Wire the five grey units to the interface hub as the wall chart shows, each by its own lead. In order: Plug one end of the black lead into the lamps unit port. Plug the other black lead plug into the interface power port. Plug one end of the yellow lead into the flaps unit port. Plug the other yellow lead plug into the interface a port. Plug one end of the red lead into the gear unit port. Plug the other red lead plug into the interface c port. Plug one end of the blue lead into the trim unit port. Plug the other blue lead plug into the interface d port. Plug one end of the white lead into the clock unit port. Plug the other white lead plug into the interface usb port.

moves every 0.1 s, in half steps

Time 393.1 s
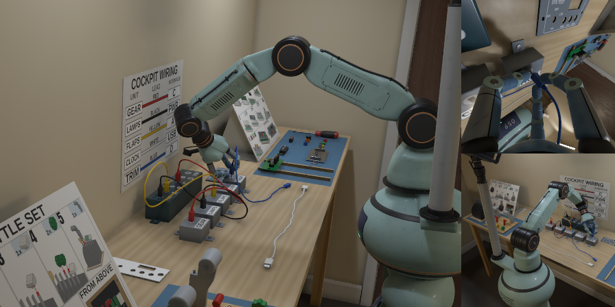C516 R509640688553569550550427547018t500475647i512505645m488504645e544544642

R501500502491498510500
R503498501483498522500
R503496503479500528500
R503496503477500529500
R503498501476498527500
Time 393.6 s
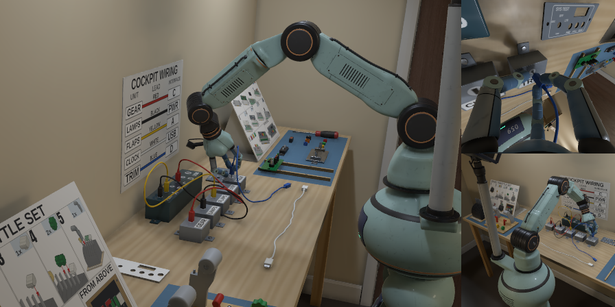C516 R509640688539583540561445557018t500475647i512506645m488505645e550533645

R503498503476498527500
R503498503476500527500
R503498503478500526500
R501498504478500526500
R503498503476498527500
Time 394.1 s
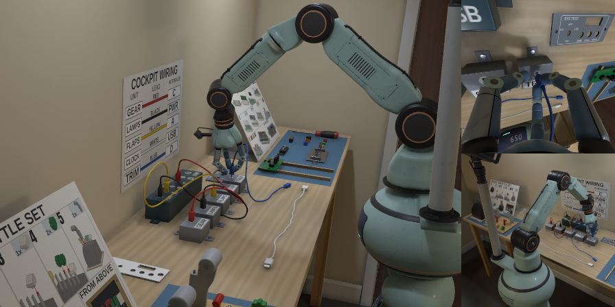C516 R510639688519595523570470565018t500475647i512506645m488505645e560522650

R503498503477498529500
R504498505477500529500
R504500505476500527500
R502500506479498523500
R501502504487498516500
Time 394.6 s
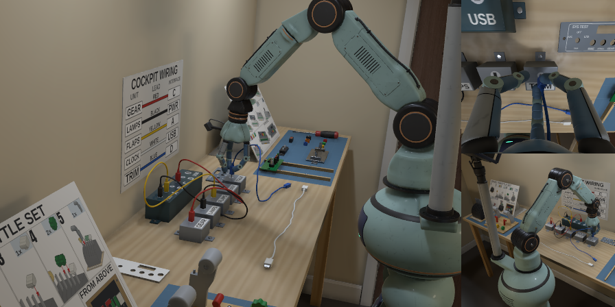C516 R510639689492600501572505569018t500475647i512505645m488505645e568516656

R500504500
R500504500
R500506500
hold
R500504500
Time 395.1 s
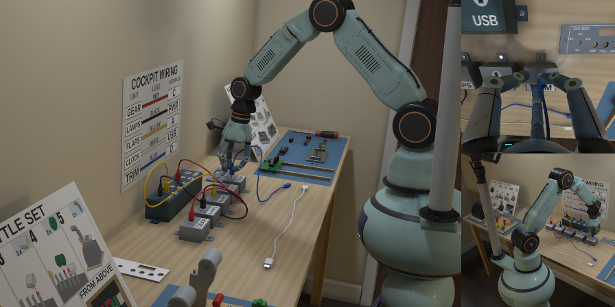C516 R510639689489599499571509569018t500475647i512505645m488505645e569515657

hold
hold
Ri490496498m511496497
Ri485493491m516494491
Ri484493490
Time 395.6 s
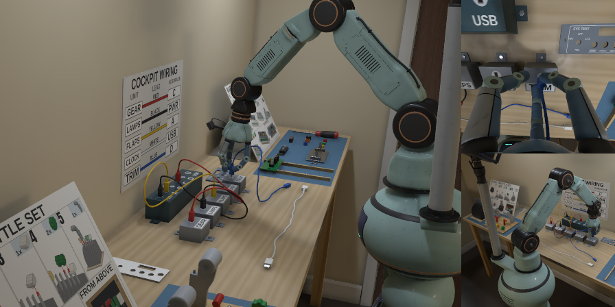C516 R510639689489599499571509569017t500475647i512504646m489502645e569515657

Rm515497491
Ri484498491m515499492
hold
Ri485498492
hold
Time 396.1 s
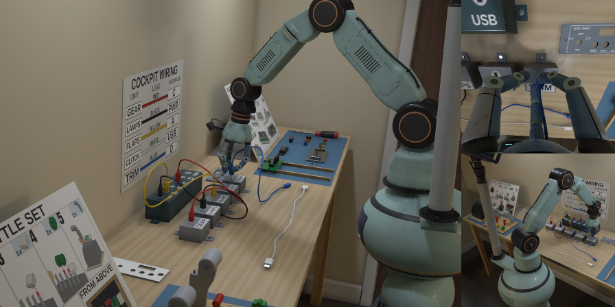C516 R510640689489599499571509569016t500476647i512502644m489501644e569516657

hold
R501500502499500503500
R503502501498502505500
R503504501
R501506502499500503500
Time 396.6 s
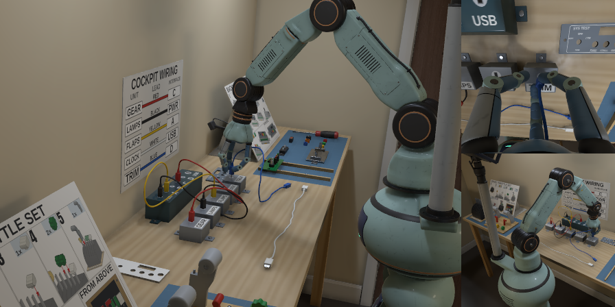C516 R510640689487599498572511569016t500476647i512502644m489501643e569515658

R500508500
R500510500
R500512500
R500512500
R500510500
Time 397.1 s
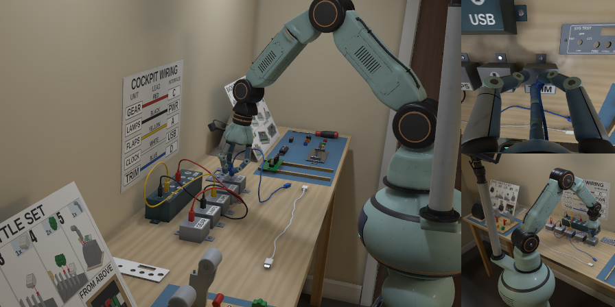C516 R510641689486599498571511569016t500476647i512502644m489500643e569516658

R500512500
R501514502
R501514502
R500516500
R500516500
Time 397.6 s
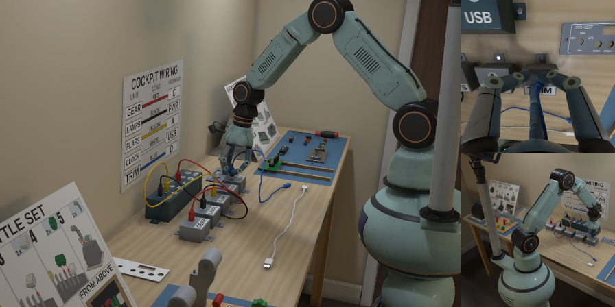C516 R511643689486599498572511569016t500476647i512500643m489499642e568517659

R500516500
R501512502
R501512502
R501510502
hold
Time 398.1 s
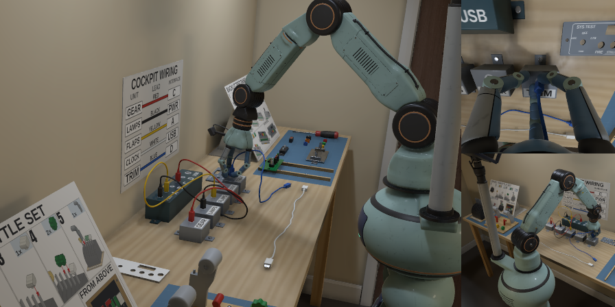C516 R511645690486599498572512569015t500476647i511501643m489498642e568518659

hold
hold
R500508500
R500512500502500499500
R500514500
R500514500
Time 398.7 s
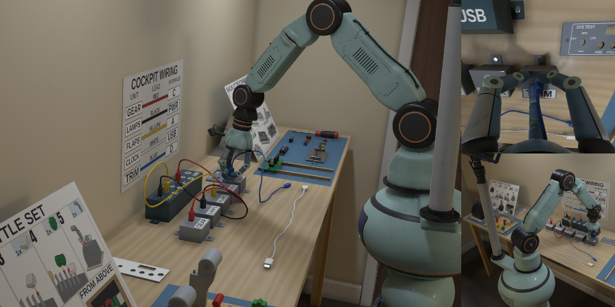C516 R511645690486599499572511569016t500476647i512500643m489497641e567518659

R500516500500500500500
R500518500
R500518500
R500520500
hold
